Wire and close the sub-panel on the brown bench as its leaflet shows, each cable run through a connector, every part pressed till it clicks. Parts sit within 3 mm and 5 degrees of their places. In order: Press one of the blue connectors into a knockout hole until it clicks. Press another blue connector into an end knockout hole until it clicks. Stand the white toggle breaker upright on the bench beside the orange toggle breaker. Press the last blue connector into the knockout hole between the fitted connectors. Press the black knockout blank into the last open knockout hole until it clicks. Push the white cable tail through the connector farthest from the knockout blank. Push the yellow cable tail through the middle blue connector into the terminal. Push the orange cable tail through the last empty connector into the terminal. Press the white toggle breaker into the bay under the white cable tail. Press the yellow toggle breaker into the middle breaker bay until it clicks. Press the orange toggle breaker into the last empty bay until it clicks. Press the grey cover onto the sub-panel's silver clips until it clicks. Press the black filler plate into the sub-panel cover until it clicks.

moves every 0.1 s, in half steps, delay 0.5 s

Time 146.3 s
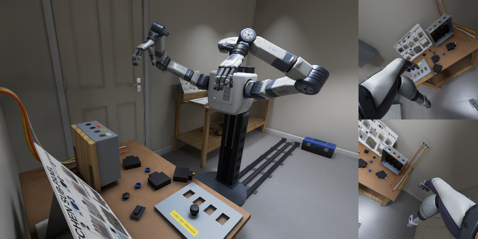C518 R451507522500600500428500431096t515488623i521606624m504606625r487607622l472604602e470506608 L551525443500600500572500569096t515512623i521394624m504394625r487393622l472396602e640514437

hold
B504500500
B515500500
B531500500
B546500500
B556500500
B562500499
B562500499
B558500500
B540500500
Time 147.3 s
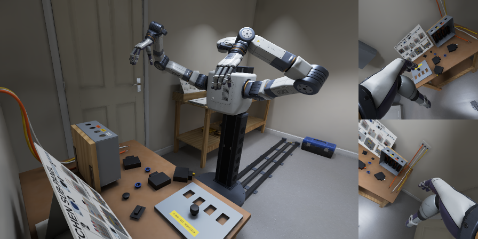C518 R444506516500600500428499431096t515488623i521606624m504606625r487607622l472604602e463506600 L544524436500600500572501569096t515512623i521394624m504394625r487393622l472396602e632514429

hold
hold
hold
hold
hold
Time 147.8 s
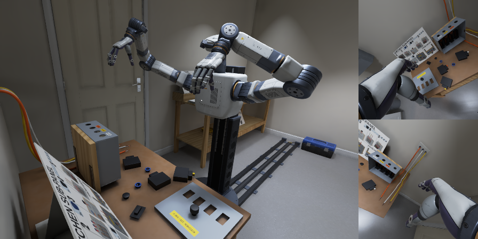C518 R421508494500600500428500431096t515488623i521606624m504606625r487607622l472604602e442506580 L521525415500600500572499569096t515512623i521394624m504394625r487393622l472396602e611514409

hold
hold
hold
hold
hold
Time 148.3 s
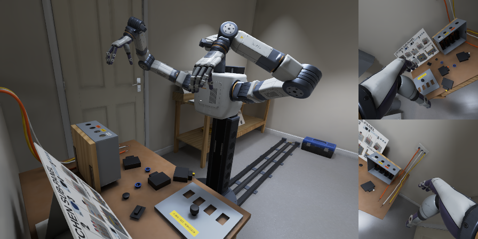C518 R423507496500600500427500431096t515488623i521606624m504606625r487607622l472604602e442506581 L522524416500600500572500569096t515512623i521394624m504394625r487393622l472396602e611514409

hold
hold
hold
Rr500499500
Ri501500500m501500500r500482501l500495503
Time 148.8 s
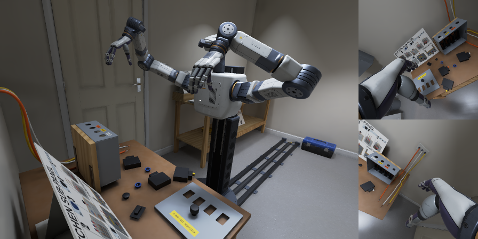C518 R423507496500600500427500431096t515488623i521606624m504606625r487607622l472604602e442506580 L522524416500600500572500569096t515512623i521394624m504394625r487393622l472396602e611514409

Ri502500500r501452490l503467506
Ri502500500m502500500r502438461l507440489
Rr502458450l507444460
Rr501484463l502472455
Rr501498482l500497472
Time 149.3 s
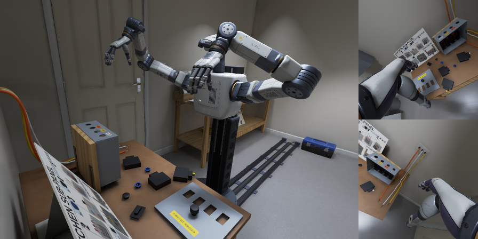C518 R422507495500600500427500431096t515488623i521606624m504606625r487601622l472603603e442506580 L522525416500600500572500569096t515512623i521394624m504394625r487393622l472396602e611514409

hold
R501502498t500504501i500494501m500495500r500500495l501500496
R508516488t500512501i500485501m500488500
R518534474t500512501i501486501m500488500
R527558459t500513500i501489500m500488500
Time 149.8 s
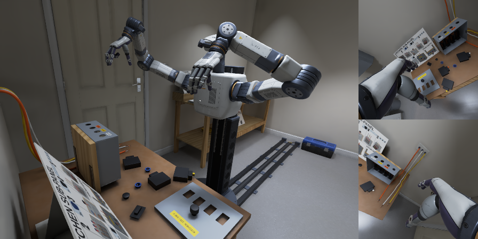C518 R422507495500600500427500431096t515488623i523606624m506606625r490540571l478539564e442506580 L522525416500600500572500569096t515512623i521394624m504394625r487393622l472396602e611514409

R533574448t500512500i500489500m500488500
R538582441t500513500i500489500m500488500
R538582439t500513500i500489500m500488500
R540582442t500504500i500495500m500495500
R540582442t500503500i500497500m500495500
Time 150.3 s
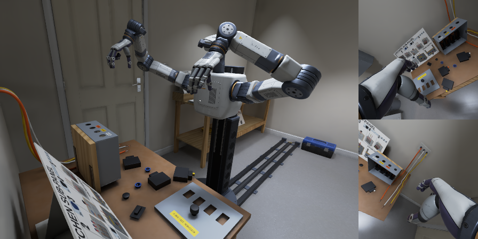C518 R425512492500600500427500431078t515500624i524591626m506594625r490540566l479539560e441507580 L522525416500600500572500569096t515512623i521394624m504394625r487393622l472396602e611514409

R540582442t500498500m500499500
R540582442t500507499i500495499m500496499r500500499l500500499
R538584441t500503500i500499500m500498500r500501500
R538582441t500508499i499496499m500495499r500500499e502518448
R538582441t500499500i500502500m500500501r500500501
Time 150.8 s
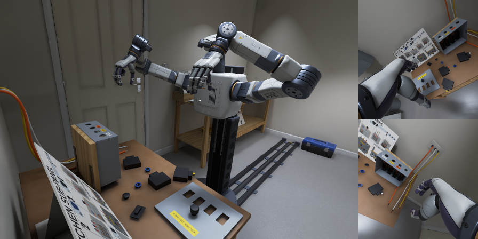C518 R435534476500600500427500431047t515515624i524577626m506578625r490540566l479539560e438514570 L522525416500600500572500569096t515512623i521394624m504394625r487393622l472396602e611514409

R540580442m500501500
R540582440
R538582441
R538580441
R540582442
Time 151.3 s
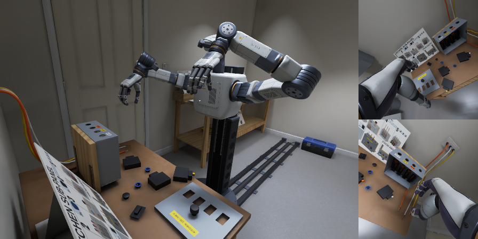C518 R444553462500600500427500431037t515521624i523573625m506574625r490540566l478539559e438518560 L522525416500600500572500569096t515512623i521394624m504394625r487393622l472396602e611514409

R540580442
R540584442
R540584442
R540584442
R538580441
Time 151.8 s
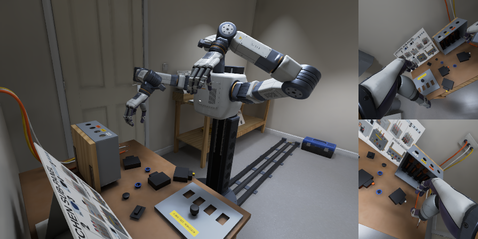C518 R455576446500600500427500431042t515518624i524575625m506575625r490540566l478539559e441528541 L522525416500600500572500569096t515512623i521394624m504394625r487393622l472396602e611514409

R537578443
R532566452
R523548466
R512524483
R504508495
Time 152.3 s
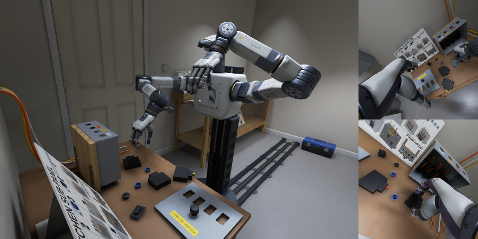C518 R465597431500600500427501431042t515518624i524575625m506575625r490540566l478539559e449538524 L522525416500600500572500569096t515512623i521394624m504394625r487393622l472396602e611514409

hold
hold
hold
R500512500
R500524500
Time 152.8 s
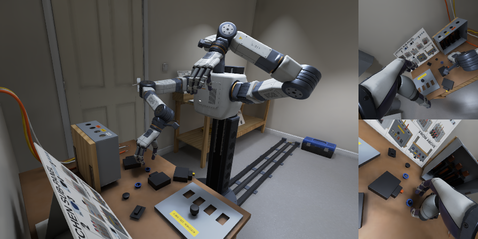C518 R470608423500600500427500431042t515518624i524575625m506575625r490540566l478539559e455544516 L522525415500600500572500569096t515512623i521394624m504394625r487393622l472396602e611514409

R499536502
R500536500
R500534500
R502530501
R500522500
R500514500
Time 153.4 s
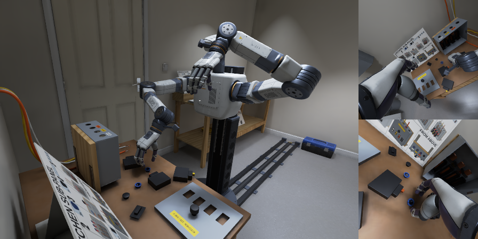C518 R470612423500600500427500431042t515518624i524575625m506575625r490540566l478539559e455547516 L522525416500600500572500569096t515512623i521394624m504394625r487393622l472396602e611514409

R500508500
hold
hold
hold
R500496500t500505500i500496500m500496500
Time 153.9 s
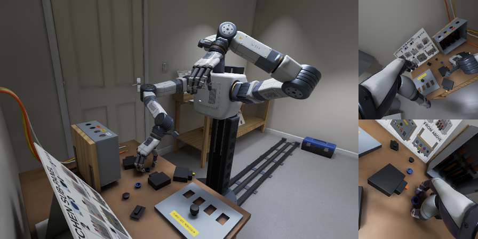C518 R470618423500600500427500431042t515518624i524575625m506575625r490540566l478539559e456550516 L522525416500600500572500569096t515512623i521394624m504394625r487393622l472396602e611514409

R500494500
Ri500496500m500496500
R500498500t500503500i500496500m500496500
Rt500503500i500496500m500496500
Rt500503500i500496500m500496500
Rt500503500i500496500m500496500
Rt500503500i500496500m500496500
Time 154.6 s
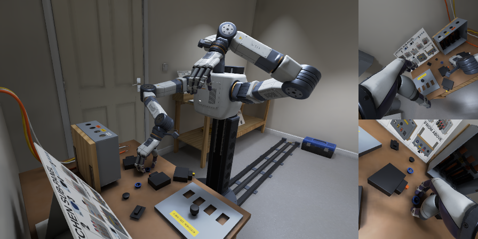C518 R470618423500600500427500431034t515522624i524572625m506572625r490540566l478539559e456550516 L522525416500600500572500569096t515512623i521394624m504394625r487393622l472396602e611514409

Rt500503500i500496500m500496500
Rt500504500i500495500m500496500
Rt500499500i500501500m500495500
Rt500503499i499499499m500499499r500500499
Rt500507499i499498499m500499499r500500497l501500498
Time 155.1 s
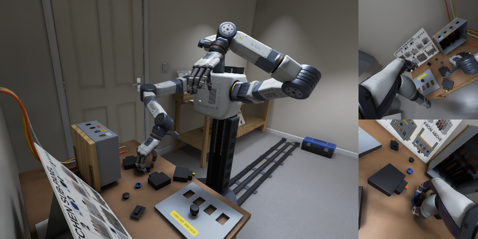C518 R470618423500600500427500431024t515526624i524566625m506566625r490540566l478539559e456550516 L522525416500600500572500569096t515512623i521394624m504394625r487393622l472396602e611514409

Rt500506499
Rr500500497l501500497
Rt500503499r500501497
Rl500501498
Rt500504499
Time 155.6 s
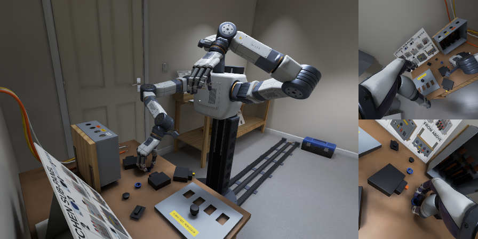C518 R470618423500600500427500431022t515526624i523564625m506563625r490540566l478539559e456550516 L522525416500600500572500569096t515512623i521394624m504394625r487393622l472396602e611514409

hold
hold
Rr500501499
hold
Rt501505499
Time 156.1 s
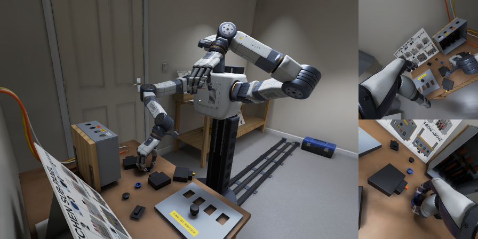C518 R470618423500600500427500431021t515527624i523564625m506563625r490540562l479539556e456550516 L522525416500600500572500569096t515512623i521394624m504394625r487393622l472396602e611514409

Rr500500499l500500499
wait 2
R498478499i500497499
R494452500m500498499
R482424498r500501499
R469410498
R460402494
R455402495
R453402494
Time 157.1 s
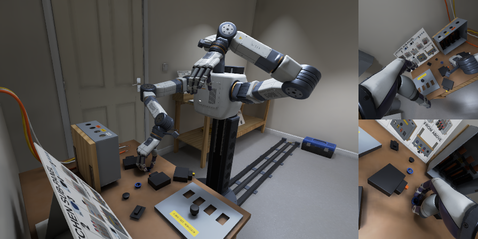C518 R470615423500600500428500431021t515527624i524564625m506563625r490541560l478540554e455548516 L522525415500600500572500569096t515512623i521394624m504394625r487393622l472396602e611514409

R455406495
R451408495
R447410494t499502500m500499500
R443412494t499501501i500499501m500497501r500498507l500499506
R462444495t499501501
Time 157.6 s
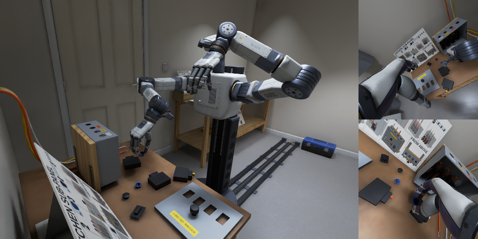C518 R462595422500600500427500431021t515527624i524563625m506563625r490542559l478540554e453537519 L522525416500600500572500569096t515512623i521394624m504394625r487393622l472396602e611514409

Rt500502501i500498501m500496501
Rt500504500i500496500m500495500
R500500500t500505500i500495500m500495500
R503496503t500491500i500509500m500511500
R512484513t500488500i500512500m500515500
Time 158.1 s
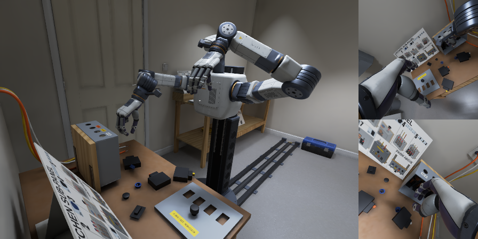C518 R448570421500600500427500431013t515533624i523561625m506560625r490541563l478539557e452525521 L522525416500600500572500569096t515512623i521394624m504394625r487393622l472396602e611514409

R527470526
R541452540
R546446544
R540454537
R525470526
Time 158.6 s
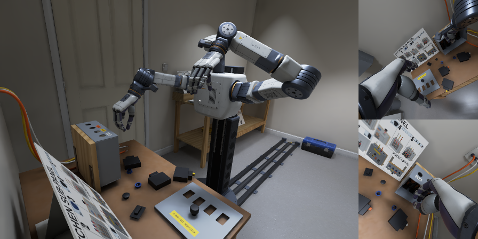C518 R448568421500600500427500431015t515532624i524562626m506561625r490540566l478539560e452525521 L522525416500600500572500569096t515512623i521394624m504394625r487393622l472396602e611514409

R513486511
hold
R500500500
hold
R500500500t500498500i500503500m500502500
